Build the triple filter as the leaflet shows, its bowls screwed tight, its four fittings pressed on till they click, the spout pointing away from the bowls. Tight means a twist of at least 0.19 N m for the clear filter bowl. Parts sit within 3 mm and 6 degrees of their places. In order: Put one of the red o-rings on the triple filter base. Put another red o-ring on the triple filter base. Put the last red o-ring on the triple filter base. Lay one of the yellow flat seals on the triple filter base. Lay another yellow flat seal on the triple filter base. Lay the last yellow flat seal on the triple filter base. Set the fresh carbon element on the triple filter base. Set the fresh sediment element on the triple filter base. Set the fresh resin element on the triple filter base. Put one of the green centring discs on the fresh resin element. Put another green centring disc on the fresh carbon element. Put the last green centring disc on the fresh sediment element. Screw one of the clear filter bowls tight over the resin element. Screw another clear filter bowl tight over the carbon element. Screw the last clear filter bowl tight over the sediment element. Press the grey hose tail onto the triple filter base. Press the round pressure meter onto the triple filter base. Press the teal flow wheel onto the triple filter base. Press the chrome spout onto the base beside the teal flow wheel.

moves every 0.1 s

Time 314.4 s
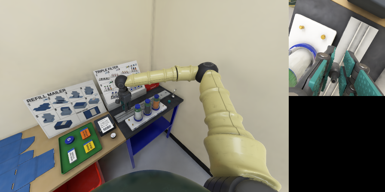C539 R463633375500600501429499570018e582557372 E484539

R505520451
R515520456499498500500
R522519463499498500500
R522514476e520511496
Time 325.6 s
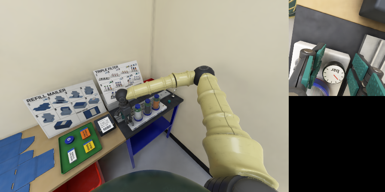C539 R464648364500600500439499579046e581562373 E484539

R500500499500500500500
hold
R499489500
R499471500
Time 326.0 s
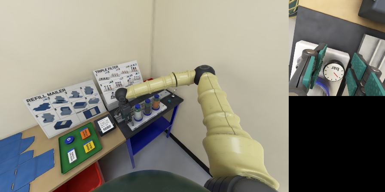C539 R464644364500600500439500579046e581561372 E484539

R500456500
R502449500e509476494
R506447504499500501500e515479492
R513449509498500501500e522480490
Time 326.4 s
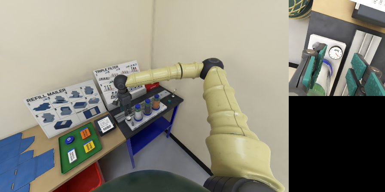C539 R466622365499600500439499579046e585551370 E484539

R521453514498500501500e527484488
R528459519499500501496
R535468523499500501500
R540476526498500501500
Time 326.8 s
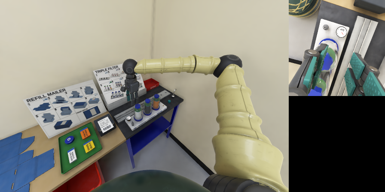C539 R480605374497600498439500579042e599545364 E484539

R543484528498500501500
R544491529499500501500e538510483
R544497529499500501500
R545502530499500501500
